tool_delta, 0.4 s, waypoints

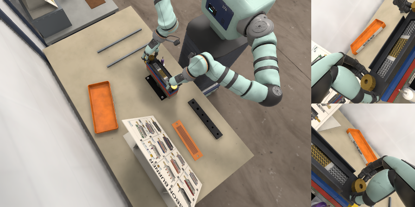R -5 784 504, 0 100 0, -82 0 -57, 32, tips 13 15 104, 18 58 105, 3 60 105. L 104 784 347, 0 100 0, 94 0 35, 37, tips 13 -7 105, 18 -57 106, 3 -56 105. Base. Camera 940, 2 95 32, 100 -2 0

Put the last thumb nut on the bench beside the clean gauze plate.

R500495500500500500487t500509499i500492498m500495499 L501504499500500500485t500485500i500502500m500501500 B500500500
